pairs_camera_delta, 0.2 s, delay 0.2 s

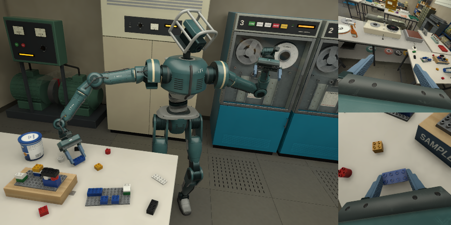R -493 249 1198, 44 90 4, -58 32 -75, 62. L 514 -191 1162, -29 75 -59, -96 -21 20, 110. Base. Camera 818, 7 -89 -44

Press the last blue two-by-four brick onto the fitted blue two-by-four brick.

R: position x=+34 y=-36 z=-65 rotation rx=-0.8 ry=+9.8 rz=+4.6 grip=-10 | L: position x=+0 y=+0 z=+0
